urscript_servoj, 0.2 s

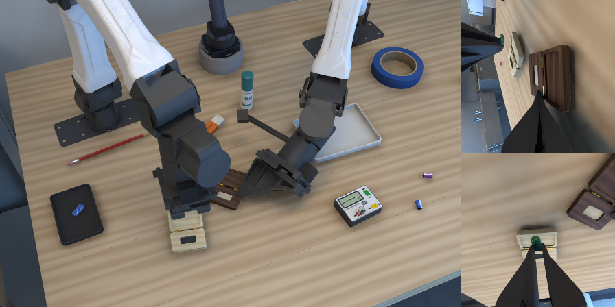R joints 13 5 116 47 96 22, 347 -235 47, 23 -6 -97, 17 99 -2, 12. L joints 44 32 120 -30 67 72, 354 -124 16, 30 -82 -48, -10 48 -87, 0. Camera 804 -366 794, -55 27 -79, 44 90 0
servoj([0.2278, 0.0791, 2.0265, 0.8211, 1.6775, 0.3853]) # right
rq_move(216) # right
servoj([0.7611, 0.5631, 2.0901, -0.5323, 1.1757, 1.2626]) # left
rq_move(255) # left

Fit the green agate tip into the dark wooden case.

servoj([0.2783, 0.0910, 2.0091, 0.8190, 1.6541, 0.2979]) # right
rq_move(219) # right
